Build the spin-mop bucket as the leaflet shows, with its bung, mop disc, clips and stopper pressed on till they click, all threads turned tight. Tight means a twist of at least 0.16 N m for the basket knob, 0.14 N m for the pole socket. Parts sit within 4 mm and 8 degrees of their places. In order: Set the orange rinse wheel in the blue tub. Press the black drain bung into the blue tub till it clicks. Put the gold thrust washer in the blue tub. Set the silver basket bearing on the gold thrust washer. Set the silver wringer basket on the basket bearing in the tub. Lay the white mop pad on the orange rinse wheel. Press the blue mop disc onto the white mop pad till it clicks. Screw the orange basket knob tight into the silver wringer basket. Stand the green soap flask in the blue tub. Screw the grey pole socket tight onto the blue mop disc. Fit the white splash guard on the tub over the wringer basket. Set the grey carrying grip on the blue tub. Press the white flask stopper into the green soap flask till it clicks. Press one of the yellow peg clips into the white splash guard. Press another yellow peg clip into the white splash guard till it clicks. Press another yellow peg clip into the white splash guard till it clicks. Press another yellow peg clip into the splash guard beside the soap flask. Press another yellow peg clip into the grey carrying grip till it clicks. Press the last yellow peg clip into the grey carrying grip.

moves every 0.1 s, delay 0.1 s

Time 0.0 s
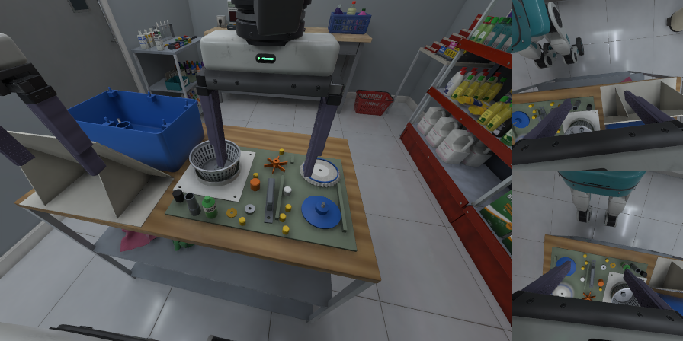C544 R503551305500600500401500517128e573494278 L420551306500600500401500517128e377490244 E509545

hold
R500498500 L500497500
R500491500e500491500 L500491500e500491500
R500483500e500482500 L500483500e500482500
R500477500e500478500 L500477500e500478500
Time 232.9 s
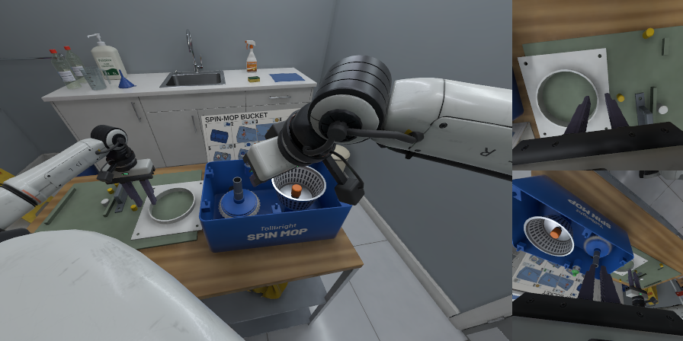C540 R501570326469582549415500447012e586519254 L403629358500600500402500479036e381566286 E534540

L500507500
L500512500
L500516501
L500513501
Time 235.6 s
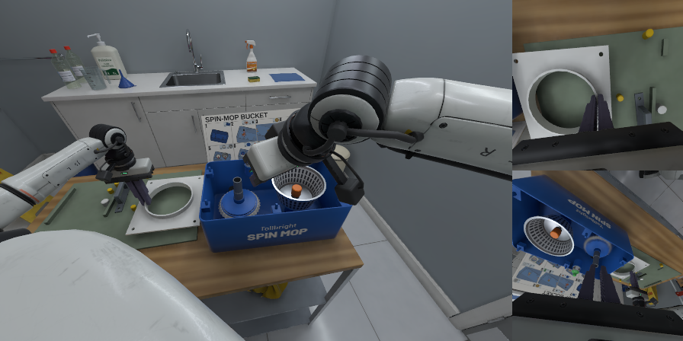C540 R501570326469582548415500447012e586519254 L403621358500600500402500478004e381565286 E534540

L504447500e495476509
L505446500e495472510
L507448499e499478512
L507451500e502484513
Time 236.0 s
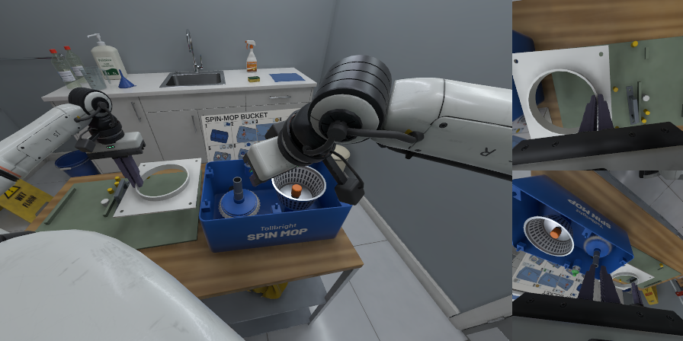C540 R501570326469582548415500447012e586519254 L405597358500600500402500478004e379555291 E534540

L510459500e502482512
L514468500e502482511
L524478499500501500500e504485512
L537484499e506483515
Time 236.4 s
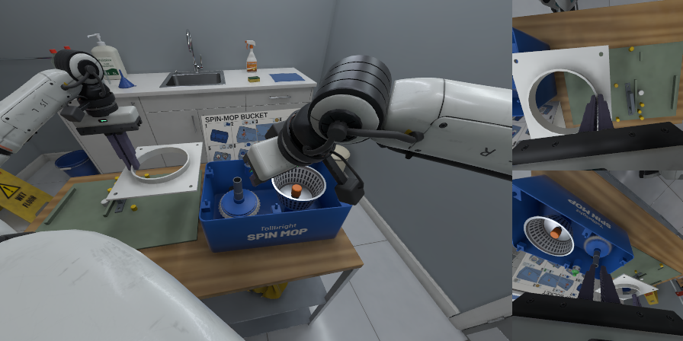C540 R501570326470582549415500447012e586519254 L414585358500600500402500479004e381548296 E534540

L546488499
L551491498
L553491499
L554492498500501498500
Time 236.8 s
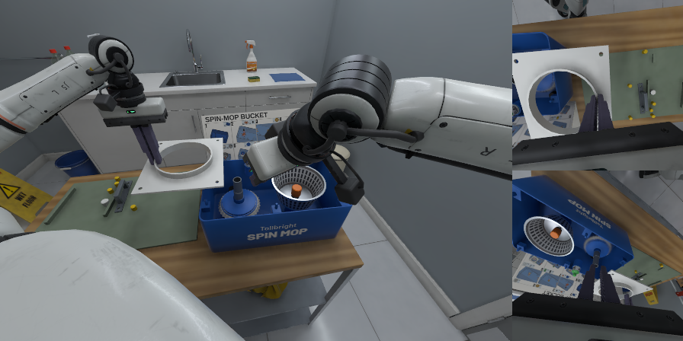C540 R501570326470582548415500447012e586518254 L437580357499600500402499479004e386537305 E534540

L554494498
L554496499
L555498499
L555499499
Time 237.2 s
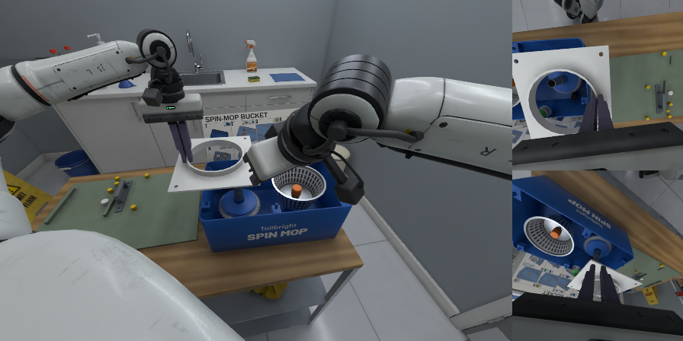C540 R501570326470582549415500447012e586518254 L461579356499600500402499480004e397523315 E534540

L555500499500501498500
L554500499
L554499499
L554499499501501499500
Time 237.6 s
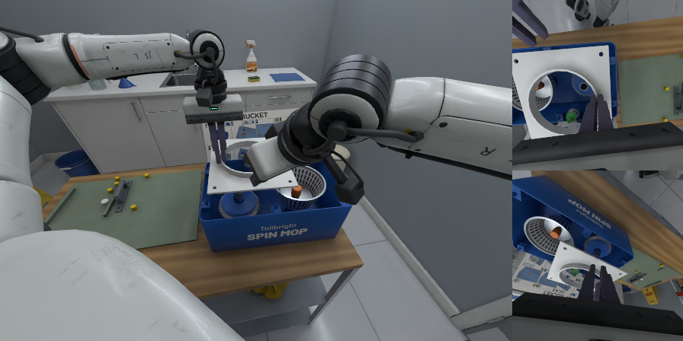C540 R501570326470582549415500447012e586518254 L481579355499600499402499481004e414512323 E534540

L554499500
L554499500
L549501499
L541504499
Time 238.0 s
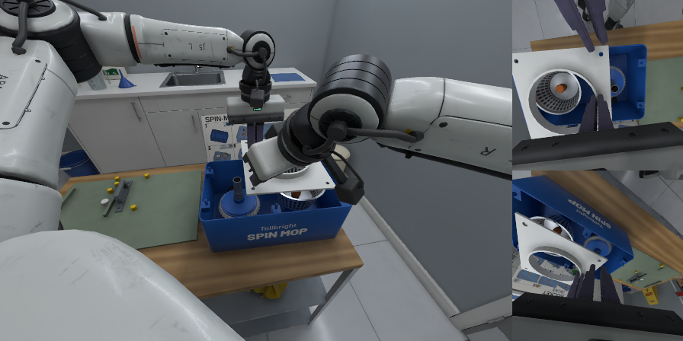C540 R501570326470582549415500447012e586518254 L507580354499600500402499482004e435506328 E534540

L530509500
L518516501
L509518501
L503514501
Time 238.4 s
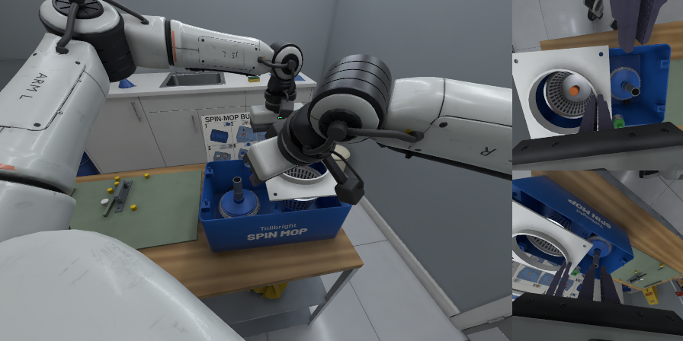C540 R501570326470582549415500447012e586518254 L514586354499600500402500481004e444507329 E534540

L501508500500501499500
hold
hold
hold
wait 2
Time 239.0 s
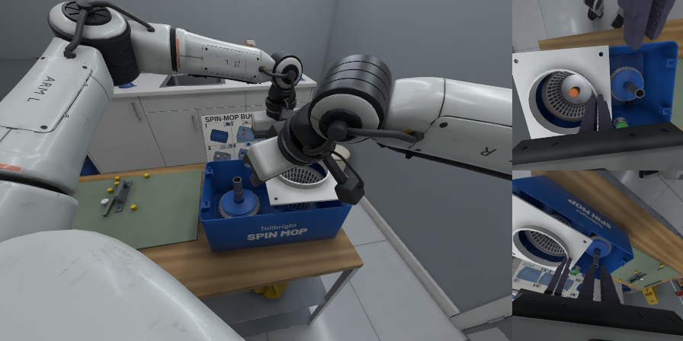C540 R501570326469582548415500447012e586519254 L514588354500600500402500482004e444508330 E534540

L500500500500499499500
L501503500
L501505499
L501505499
L501505499500500499500
